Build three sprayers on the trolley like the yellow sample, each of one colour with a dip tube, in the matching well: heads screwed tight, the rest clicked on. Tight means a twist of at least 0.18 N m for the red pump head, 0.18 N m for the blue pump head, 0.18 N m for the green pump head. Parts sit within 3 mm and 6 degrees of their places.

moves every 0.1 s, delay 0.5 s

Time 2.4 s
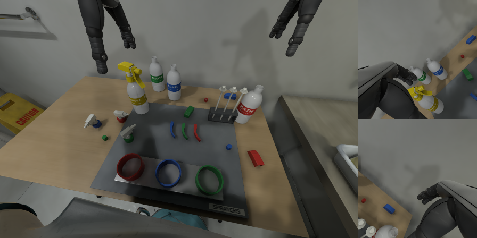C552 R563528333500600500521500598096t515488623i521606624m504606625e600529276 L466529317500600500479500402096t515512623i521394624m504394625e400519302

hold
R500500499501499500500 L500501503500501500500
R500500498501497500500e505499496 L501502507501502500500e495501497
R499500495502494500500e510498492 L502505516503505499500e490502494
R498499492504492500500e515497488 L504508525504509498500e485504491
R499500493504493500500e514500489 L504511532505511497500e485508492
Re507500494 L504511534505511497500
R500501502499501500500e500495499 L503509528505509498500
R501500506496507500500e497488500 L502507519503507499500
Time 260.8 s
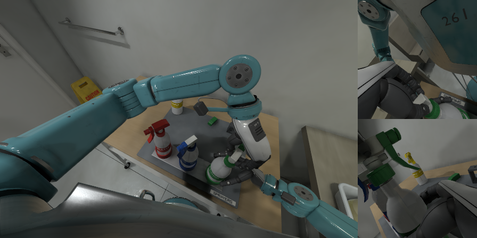C552 R537617282405531499498500600087t515496625i521597625m504597625e619578202 L538581279498600500445499583013t514471624i520441624m503445625e463557313

L501496491505500506500e509482501
L507494490511500511500e521463500
L510498489514500513500e528457496
L510505490513500512500e528463492
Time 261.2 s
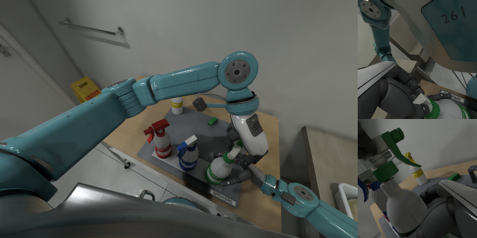C552 R537617282405531499499500600087t515496625i521597625m504597625e619578202 L537581281498600500445499584013t514471624i520441624m503445625e462557313

L506508493509500509500e521474492
L503508497506500505500e511485495
L500505500e502491499
L498502502e498492501
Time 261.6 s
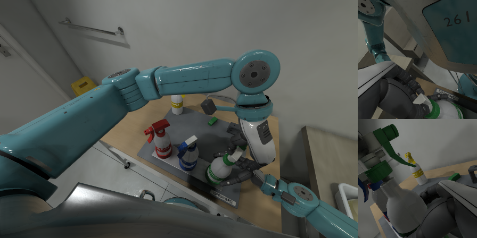C552 R537617282405531499498500600087t515496625i521597625m504597625e619578202 L538580278488599511446485583013t514471624i520441624m503445625e466550313

L497500503e496492502
L496500504498500499500e491494504
L494500506494500494500e480499509
L492500508489500490500e469504513
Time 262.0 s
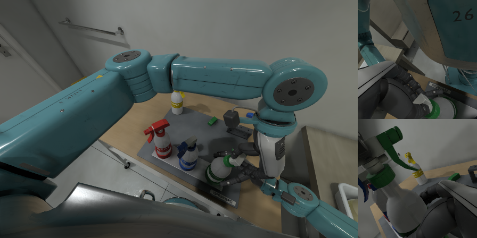C552 R537617282405531499498500600087t515496625i521597625m504597625e619578202 L540583276477595523449468580013t514471624i520441624m503445625e474538310

L491500509487500488500t499483495i500503499m501510496e466509513
L493501508487500488500e468515510
L496502505490500490500
L498503502494500494500
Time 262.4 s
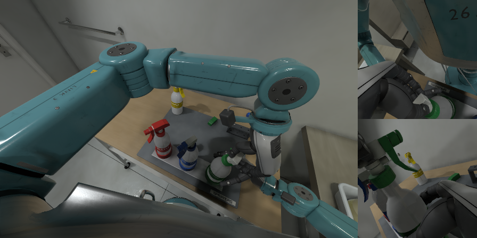C552 R537617282405531499499500600087t515496625i521597625m504597625e619578202 L538583278478595521448471580013t514471624i520441624m503445625e473535311

L500504499
L502504499
hold
hold
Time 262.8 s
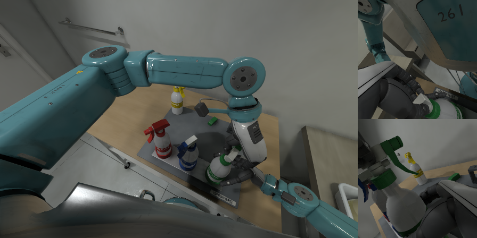C552 R537617282405531499499500600087t515496625i521597625m504597625e619578202 L536584280495600504445494583013t514471624i520441624m503445626e460539316

hold
Rt500504500i500495500m500495500 Lt499492498i500502500m501505498
R500500499 Lt499500500i500501500m500501500
R500501499m500495500 Lt500501500i500499500m500499500
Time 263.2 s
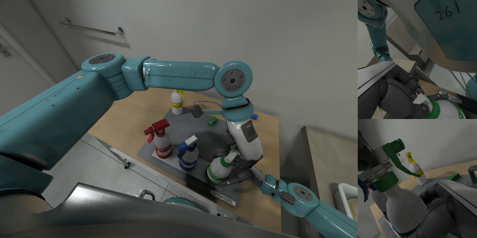C552 R537618282405531499498500600087t515496625i521597625m504597625e619578202 L536585280498600500445499584013t514471624i520441624m503445626e457543317

Rt500503500i500495500m500495500 L499501499t500501500i500498500m500498500
Rt500503500i500495500m500495500 L496501498498498499500t500501500i500497500m500497500
Rt500503500i500495500m500495500 L493501496496495497500t500502500i500496500m500497500
Rt500503500i500495500m500495500 L486500492494492494500t501506499i500492500m500489499
Rt500503500i500495500m500495500 L481500488492489492500t501504500i501493501m500488499
Ri500495500m500495500 L482500489492490493500t501502500m501491499
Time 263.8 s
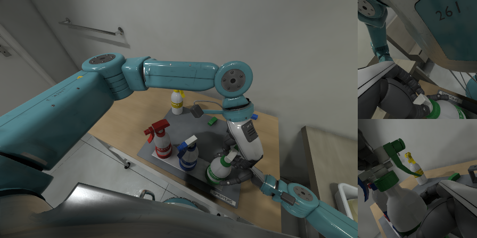C552 R537618282405531499499500600078t515500625i521592625m504593625e619579202 L536585280498600500445499584016t514473625i520441624m503444626e457543317

Rt500503500i500495500m500495500 L487500492494493495500t501499500m501496500
Rt500501500i500499500m500499500 L494500495496496497500
Rt500509500i500495500m500498500
Rt501517499i500491499m500496499 Lt500499500
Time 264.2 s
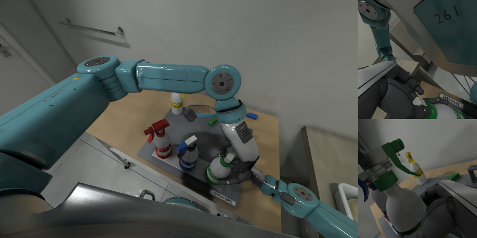C552 R537618282405531499499500600069t515503625i521587625m504587625e619579202 L533585278503600495440505580022t514475625i520436624m503440626e451545318

Rt501519499i500489499m500494499
Rt501519499i500487499m500492499
Ri500486499m500491499 L498500503t500495500i500504500m500505500
L494500509
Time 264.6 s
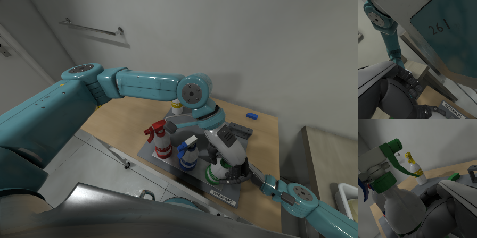C552 R537618282405531499499500600065t515504625i521583625m504584625e619579202 L528585274512598487432517572031t515477624i521431625m504431625e440550318

L492500516i500504500m500505500
L492500523t500496500i500505500m500505500
L497500527t500496500m500505500
L503501527i500505500m500505500e501497501
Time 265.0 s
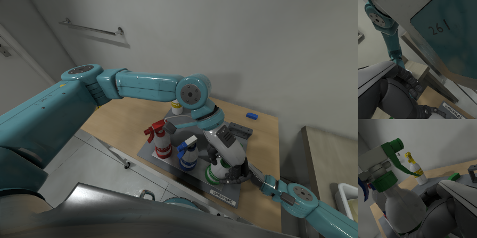C552 R537618282405531499499500600062t515507625i521583625m504584625e619579202 L528585274512598487432518571030t515476624i521431625m504430625e440550318

L513501526t500496500i500505500m500506500e512496501
L524501525t500496500i500505500m500506500
L532500518t500496500i500505500m500505500
L536501507t500496500i500505500m500505500
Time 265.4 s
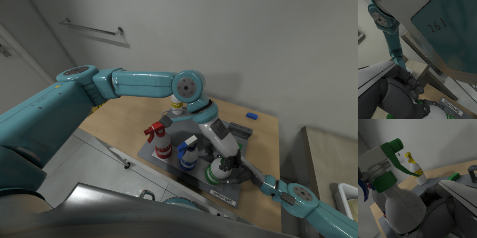C552 R537618282405531499499500600061t515506625i521582626m504583625e619579202 L525585280512598487432518571020t515471624i521436625m504436625e436551318

L535500494t500496500i500505500m500506500
L531500482t500496500i500505500
L523500473t500496500
L513500466t500495500e514495498
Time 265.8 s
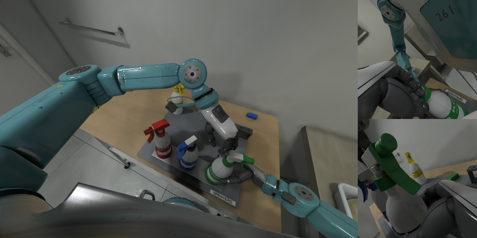C552 R538618282405531498499500600061t516507625i521582626m504583625e619578202 L530585291512598486432518572009t515466624i521442625m504443626e440551318

L500500464t500499499i500502499m500501499e502494501
L487500466t500493498i499506498m500502499
L476501473500500500500t500496499i500503499m500501499
L468501482i500503499
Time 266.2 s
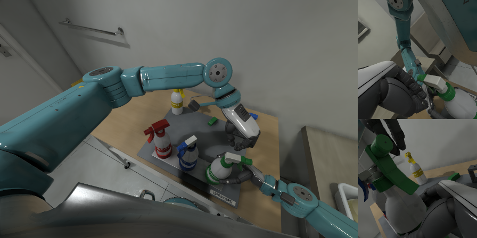C552 R537618282405531499498500600061t516507625i521582626m504583625e619579202 L544585290511598486432518572000t515462624i521447626m504449626e454551317

L464501494t501497499
L464501507
L470501519t501497499e465501501
L478501528
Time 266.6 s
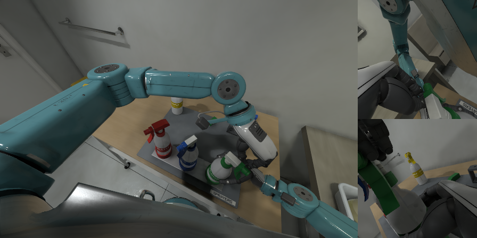C552 R537618282405531499499500600061t515506625i522581626m504583625e619578202 L545585276512598487432517571000t515460624i521449625m504450625e456548317

L489500534
L501500537i499504499m500503500
L514500534i499503499m500501500
L525501527
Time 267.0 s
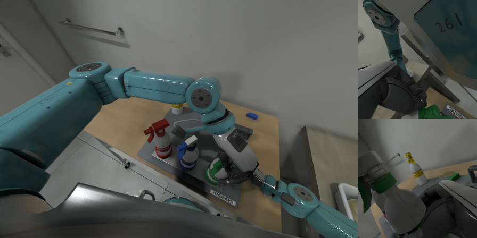C552 R537618282405531499499500600061t516506625i521581626m504583625e619578202 L531585272512599488432517571000t515459624i521449626m504450625e443549318

Rt500520498i499488498m501493499 L532501516t501497499
L536500504e536495499
L535500491t501496499
L531500480
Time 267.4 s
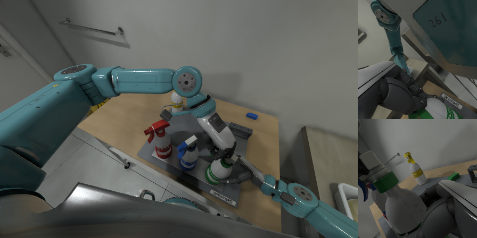C552 R537618282405531499499500600061t516506625i521581626m504583625e619579202 L526586285512598487432518571000t515459624i521449626m504450625e436550318

L521500471i501500500
L510500465t501496499
L497500464i501499500e501496500
L485500467t501497499i500498500e490494503
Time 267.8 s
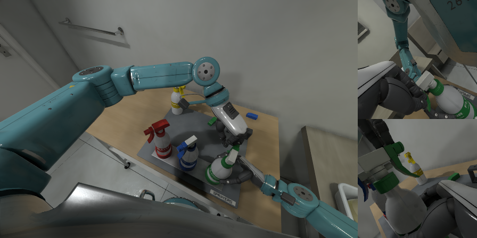C552 R537618282405531499499500600061t515506624i521581625m504583625e619578202 L538586293511598486432518572000t514461625i521451625m504451625e448550318

R500500500 L475501475
L467501485t501497499
L464501497t501497499
L464501509i500499500
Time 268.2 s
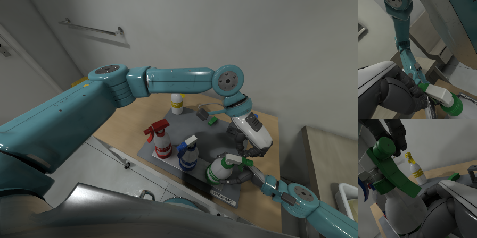C552 R537617282405531499499500600061t515506624i521581625m504583625e619578202 L547585282511599487432517572000t514461625i521452625m504451625e457549316

L471501520
L480501530
L492501535e486501499
L504500536t501496498i500501499m500504499
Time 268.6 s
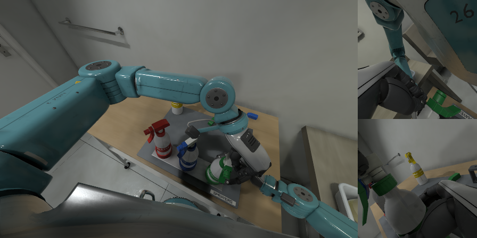C552 R537617282405531499499500600061t515506624i521581625m504583625e619579202 L538585271512599488432517572000t514460624i521451625m504451625e450547318

L516500532i501499500m500501499
L526500525
L530500516
L527500506i500498500
